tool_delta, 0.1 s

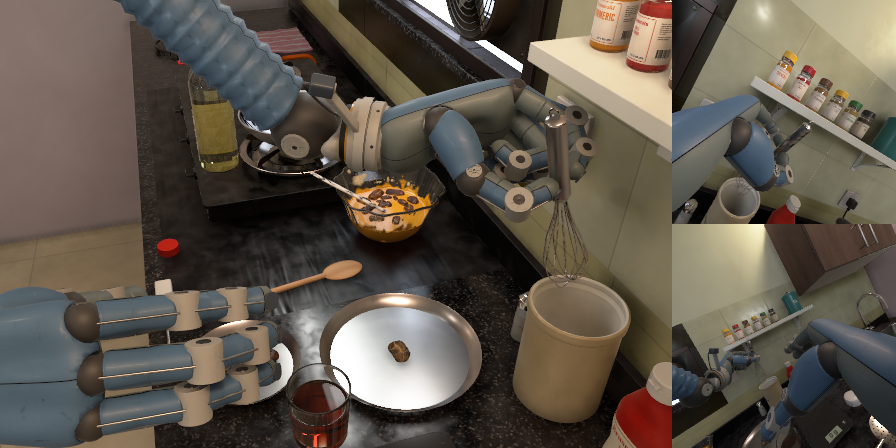R -143 383 427, 63 35 70, 78 -36 -52, 154, tips 26 -17 196, 37 167 199, 7 168 200, -22 168 194. L 242 349 570, 64 31 -70, -77 33 -55, 1, tips 29 -57 174, 32 -96 177, 11 -72 101, -19 -69 89. Camera 702, -1 57 82, 100 1 0

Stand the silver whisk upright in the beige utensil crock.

R500500500500500500500 L499493509505501496499t503484493i503517491m500500500r500500499
